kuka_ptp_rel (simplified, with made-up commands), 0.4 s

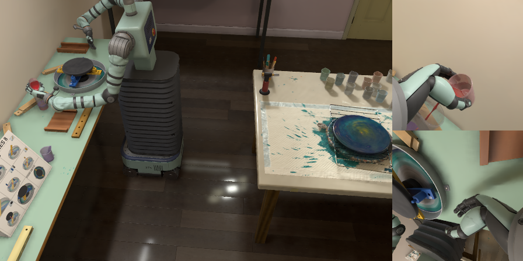R joints 63 64 -86 71 -66 100 -154, 402 -246 109, -57 82 4, -4 1 -100, 37, tips 12 14 105, 18 64 105, 3 64 105. L joints 17 9 22 80 122 -48 0, 569 288 160, 50 -85 14, -83 -52 -19, 48, tips 12 -10 104, 17 -70 105, 4 -70 105. Torso joints 281. Base. Camera -501 1793 1376, 6 -70 -71, -100 -9 0

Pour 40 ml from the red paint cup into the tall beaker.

R: GRIP(37.4)
L: GRIP(33.1)
